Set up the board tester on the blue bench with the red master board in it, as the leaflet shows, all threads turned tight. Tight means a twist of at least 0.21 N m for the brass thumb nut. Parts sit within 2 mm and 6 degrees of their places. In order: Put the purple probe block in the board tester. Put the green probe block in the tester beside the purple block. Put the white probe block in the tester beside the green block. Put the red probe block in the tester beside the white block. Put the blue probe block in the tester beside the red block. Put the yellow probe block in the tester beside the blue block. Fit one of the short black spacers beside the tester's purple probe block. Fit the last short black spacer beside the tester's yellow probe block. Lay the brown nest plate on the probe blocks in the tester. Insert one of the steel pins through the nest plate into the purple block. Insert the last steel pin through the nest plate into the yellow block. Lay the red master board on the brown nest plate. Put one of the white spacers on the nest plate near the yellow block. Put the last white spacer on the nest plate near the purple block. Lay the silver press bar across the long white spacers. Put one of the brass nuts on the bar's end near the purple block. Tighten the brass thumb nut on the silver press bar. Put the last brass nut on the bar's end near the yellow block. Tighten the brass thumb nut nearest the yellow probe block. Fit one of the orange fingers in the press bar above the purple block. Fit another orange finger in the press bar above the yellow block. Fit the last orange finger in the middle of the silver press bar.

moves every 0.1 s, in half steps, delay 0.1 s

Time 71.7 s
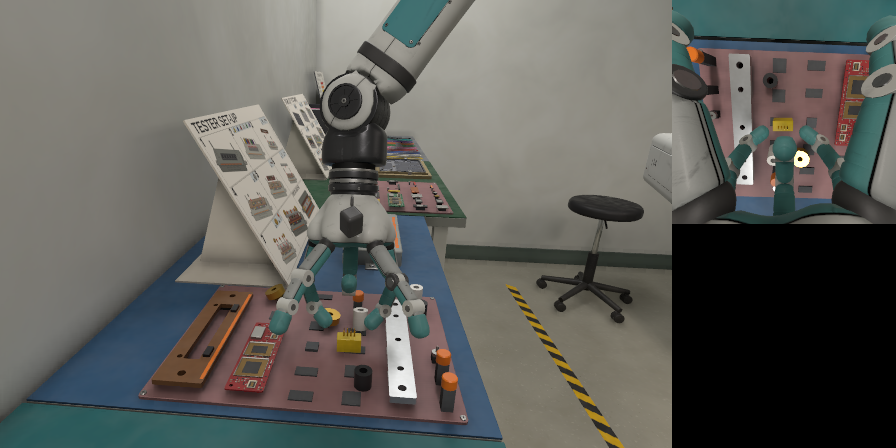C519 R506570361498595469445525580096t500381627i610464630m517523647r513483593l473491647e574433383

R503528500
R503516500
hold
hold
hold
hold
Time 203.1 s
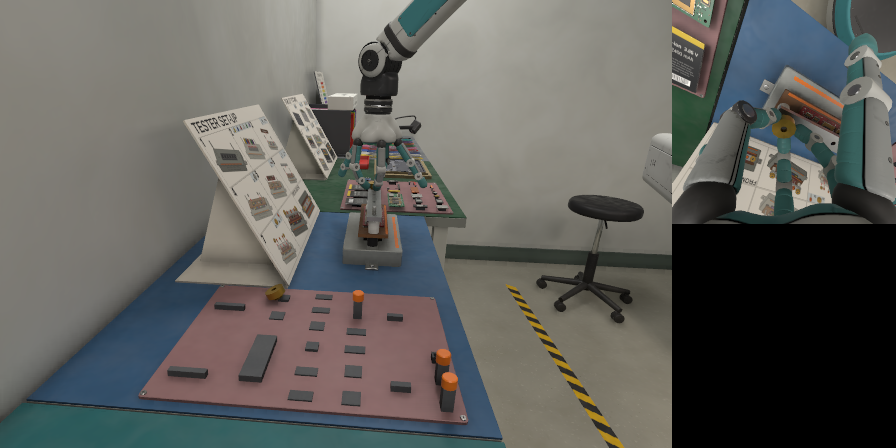C519 R523554479500600500443500418024t500481646i600468640m512516646r488516646l400468640e588433427

R503496500500606500500i497501502l502500501
R501498498500606500500t500507496i497501502l499500499
R501498498500606500500i497501502r505493496l501500500
R503496500500606500500t500507497i498500501
R503496500500606500500l503501502
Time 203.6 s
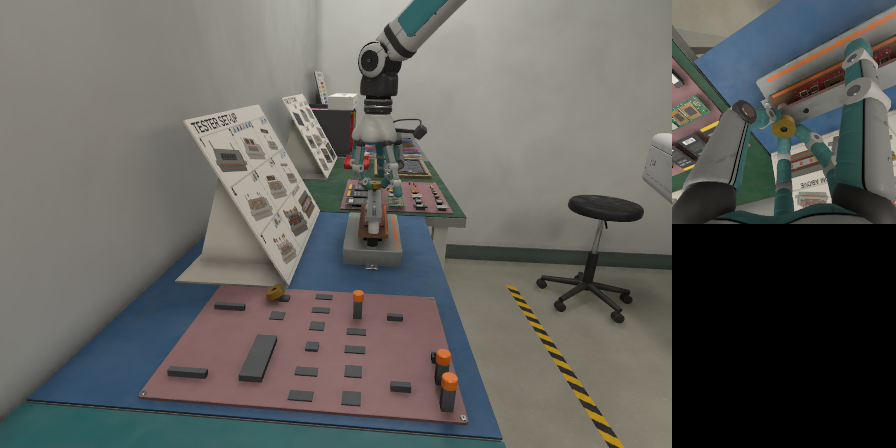C519 R523554479500600500400500502024t500480646i596469642m512516646r488516646l403469642e588433427

R503498500500604500500l503501502
R503498500500604500500i499500500r504493496
R503496500502606501500t500506497m495495497r504494497l501500500
R501496498502606501500i498501501
R501498498500606500500i497501501
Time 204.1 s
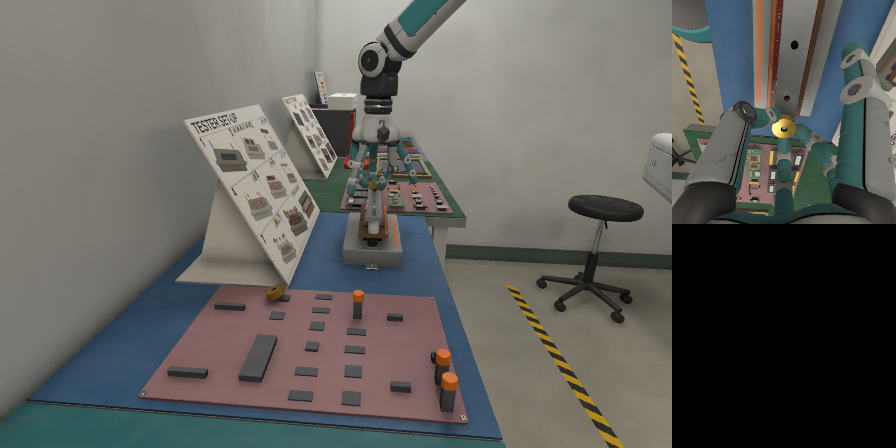C519 R523554479500600500447500585024t500480646i594469643m512516646r489516646l408470644e588433427

R503498500500606500500t500505497m495496497r503494497l502501501
R503496500500606500500i497501501l503501501
R501496498500606500500i498501501r503495497
R501498498500606500500i498501501m495495497r504494497l502501501
R503496500500604500500t500507497m495495496
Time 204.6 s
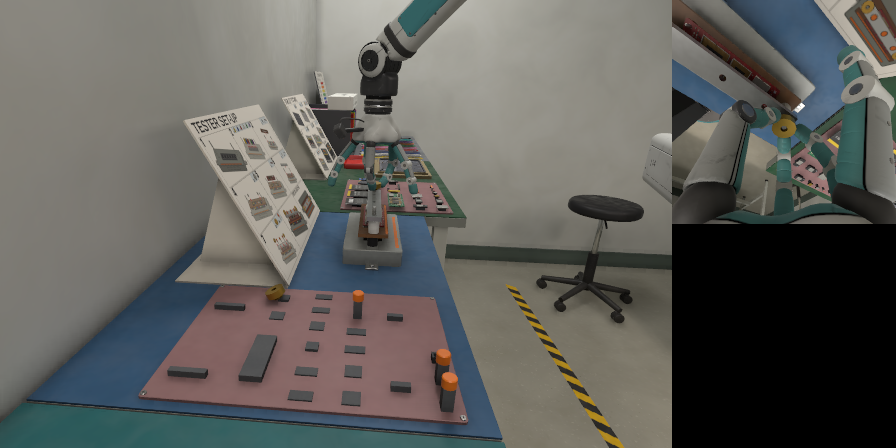C519 R523554479500600500551500586024t500480646i590471645m512516646r488516647l410471645e588433427

R503496500502604501500r504494496
R501496498502606501500
R501496498500606500500
R503496500500606500500
R503496500500604500500
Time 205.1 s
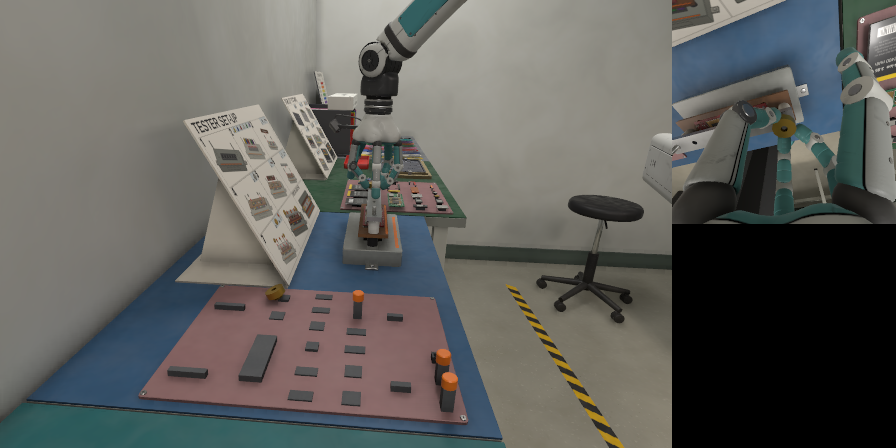C519 R523555479500600500599500515024t500480646i589471645m512516646r489516646l411471645e588433427

R501496498500578500500
R501496498500536500500t500508496m494494496r504493496
hold
Rt500505498m495497498r503496498
hold
